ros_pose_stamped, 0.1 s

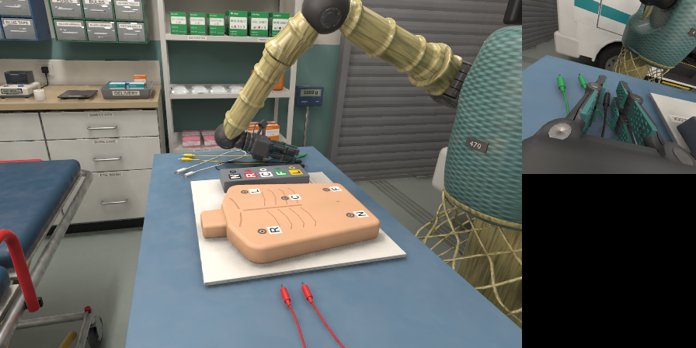R 533 -405 36, -94 18 -29, 19 98 0, 19. Base. Camera 1009 590 435, -32 -86 -40, -94 33 3
pose: {position: {x: 0.5329, y: -0.4051, z: 0.0360}, orientation: {x: -0.077, y: -0.798, z: -0.058, w: 0.594}}
gripper: {position: 0.0192}
base: {forward: 0.0000, left: 0.0000, turn_left: 0.000}

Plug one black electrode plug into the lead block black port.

pose: {position: {x: 0.5299, y: -0.4036, z: 0.0326}, orientation: {x: -0.077, y: -0.799, z: -0.058, w: 0.594}}
